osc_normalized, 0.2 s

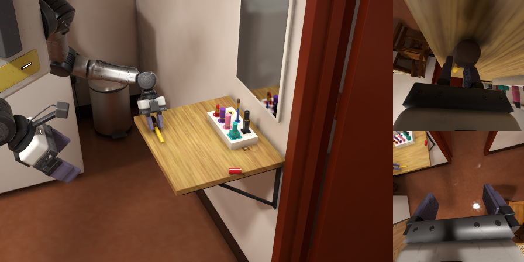R 505 -226 1319, 38 56 -74, 80 -59 -4, 94. L 210 494 862, 41 -32 -85, 62 79 0, 26. Base. Camera 1188 -824 2016, -42 69 -58, 85 52 1

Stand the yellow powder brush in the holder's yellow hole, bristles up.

[0.000, 0.000, 0.000, 0.000, 0.000, 0.000, -1.00, 0.003, -0.002, 0.000, 0.000, 0.000, 0.000, 0.79, 0.000, 0.000, 0.000]
